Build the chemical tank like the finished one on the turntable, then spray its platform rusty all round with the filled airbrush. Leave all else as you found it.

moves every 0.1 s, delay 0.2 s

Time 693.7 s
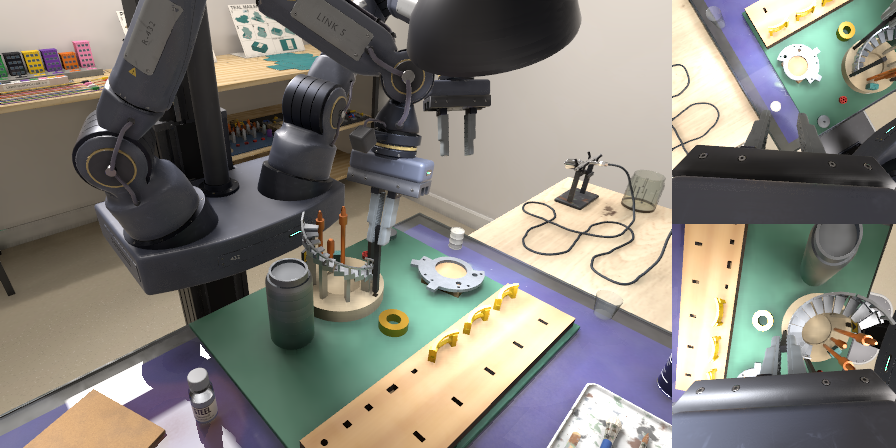C530 R516587386486597478415500553008e458491415 L556574438504591458400500490035e527510536

R499500500
R498501500499500500500
R498503500
R499504500
R499507500
R499510500
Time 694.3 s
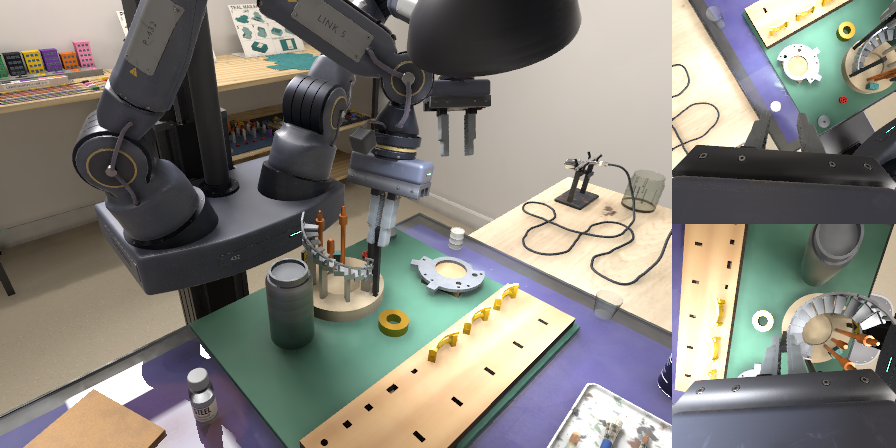C530 R516588386486596477415500553008e459491416 L556574438504591458400500490035e527510536

R498511500
R498510500
R499506500
hold
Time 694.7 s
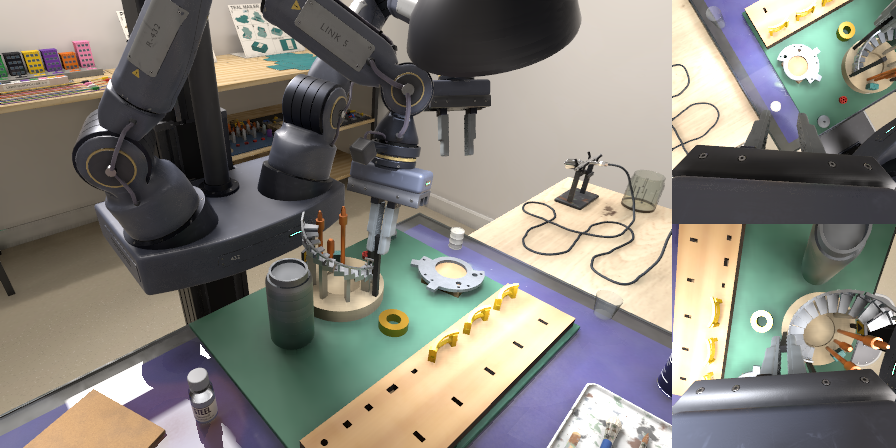C530 R516592386486596477415500553008e461493416 L556574438504591458400500490035e527510536

R499501500
hold
R499501500500500500507
hold
hold
